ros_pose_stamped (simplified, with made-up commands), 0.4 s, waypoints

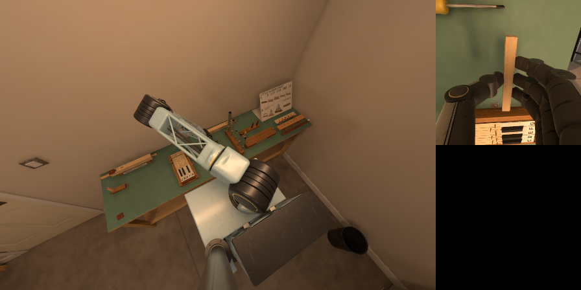R 541 -20 89, -6 0 -100, -100 5 6, 10, tips 0 -18 176, 30 16 178, 0 16 178, -30 15 178. Base. Camera -1 172 1224, 45 -24 -86, -47 -88 0
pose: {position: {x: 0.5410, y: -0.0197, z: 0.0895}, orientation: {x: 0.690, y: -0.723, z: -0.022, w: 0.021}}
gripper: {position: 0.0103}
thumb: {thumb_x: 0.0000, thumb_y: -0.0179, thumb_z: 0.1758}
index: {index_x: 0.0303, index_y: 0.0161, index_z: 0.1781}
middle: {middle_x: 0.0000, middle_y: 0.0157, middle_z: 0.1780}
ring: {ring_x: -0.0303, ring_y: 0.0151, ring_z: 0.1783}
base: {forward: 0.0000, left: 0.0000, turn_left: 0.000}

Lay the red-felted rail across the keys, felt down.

pose: {position: {x: 0.6094, y: 0.1112, z: 0.1073}, orientation: {x: 0.698, y: -0.715, z: -0.026, w: 0.025}}
gripper: {position: 0.0000}
thumb: {thumb_x: 0.0000, thumb_y: 0.0012, thumb_z: 0.1671}
index: {index_x: 0.0303, index_y: 0.0055, index_z: 0.1744}
middle: {middle_x: 0.0000, middle_y: 0.0063, middle_z: 0.1745}
ring: {ring_x: -0.0303, ring_y: 0.0037, ring_z: 0.1738}
base: {forward: -0.0001, left: 0.0000, turn_left: 0.000}
